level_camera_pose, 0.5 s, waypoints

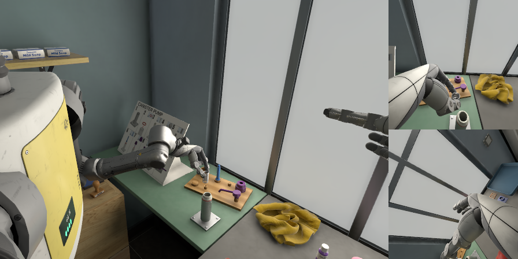R 281 146 377, -29 9 95, 89 41 23, 104, tips 9 -10 133, 25 112 135, 7 113 135, -11 113 131. L 63 536 791, 52 82 -25, -43 0 -90, 8, tips 16 -32 134, 17 -66 135, 7 -48 68, -11 -46 60. Base. Camera 1598, 2 41 91, 100 -4 0
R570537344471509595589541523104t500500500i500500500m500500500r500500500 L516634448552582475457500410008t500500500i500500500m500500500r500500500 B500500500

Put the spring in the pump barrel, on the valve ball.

L513639443552582474455500410000t501490497i502510497r500501501
